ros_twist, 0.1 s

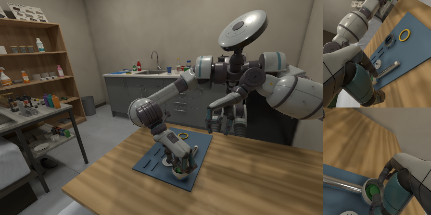R 742 -195 46, 1 4 -100, 39 92 4, 16, tips 24 31 133, 26 80 135, 9 55 82. L 568 -70 142, 47 1 -88, -8 100 -3, 25, tips 21 -27 153, 22 -89 155, 8 -54 93. Camera 1176 -66 485, -86 -37 -36, -37 93 -7

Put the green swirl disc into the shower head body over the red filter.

right_twist: {linear: {x: -0.004, y: -0.003, z: 0.018}, angular: {x: 0.00, y: 0.00, z: 0.00}}
right_gripper: {position: 0.015}
right_thumb: {thumb_x: 0.003, thumb_y: 0.018, thumb_z: -0.002}
right_index: {index_x: 0.000, index_y: -0.018, index_z: 0.000}
right_middle: {middle_x: -0.005, middle_y: 0.000, middle_z: 0.054}
left_twist: {linear: {x: 0.000, y: 0.000, z: 0.000}, angular: {x: 0.00, y: 0.00, z: 0.00}}
left_gripper: {position: 0.025}
left_thumb: {thumb_x: 0.000, thumb_y: 0.000, thumb_z: 0.000}
left_index: {index_x: 0.000, index_y: 0.000, index_z: 0.000}
left_middle: {middle_x: 0.000, middle_y: 0.000, middle_z: 0.000}
